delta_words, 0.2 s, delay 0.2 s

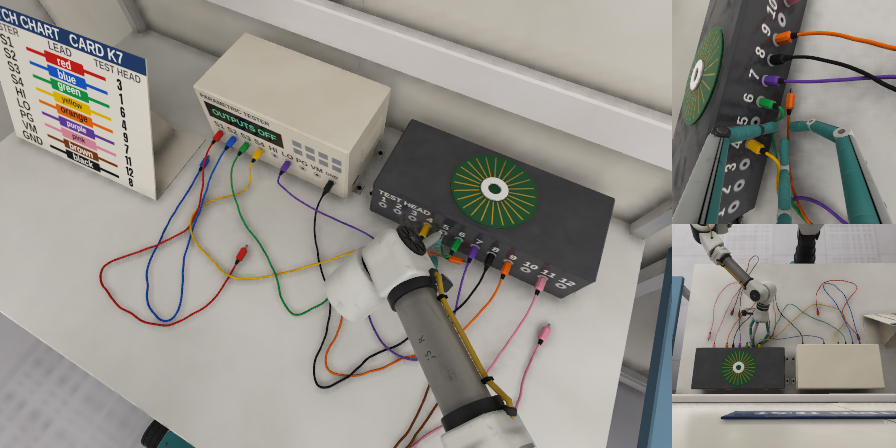R 187 701 289, 54 71 46, -54 71 -46, 20, tips 0 -16 199, 14 8 199, -14 9 199. Base. Camera 724, 0 89 45, 100 0 0

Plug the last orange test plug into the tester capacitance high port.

R right 1 down 8 away 2 tipaway 0 open 1t500499500i500500500m500499500 B500500500
